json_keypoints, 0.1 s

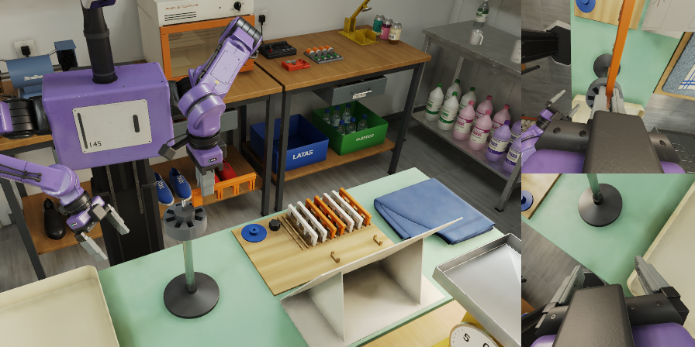R 391 -61 130, 35 44 -83, 78 -62 -1, 94. L 516 168 357, 0 0 -100, 99 13 0, 11. Base. Camera 1311 -13 1006, -74 29 -60, 34 94 3
{"right": {"points": [349.4, -113.9, 229.5, 346.4, -25.5, 130.4, 435.4, -96.7, 129.7]}, "left": {"points": [516.5, 168.5, 477.4, 531.6, 170.2, 357.4, 501.0, 166.0, 357.5]}, "base": [0.0, 0.0, 0.000]}

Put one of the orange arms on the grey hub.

{"right": {"points": [349.3, -113.8, 229.5, 346.3, -25.5, 130.4, 435.3, -96.7, 129.7]}, "left": {"points": [516.9, 169.4, 470.2, 526.6, 170.4, 350.1, 506.8, 167.7, 350.2]}}
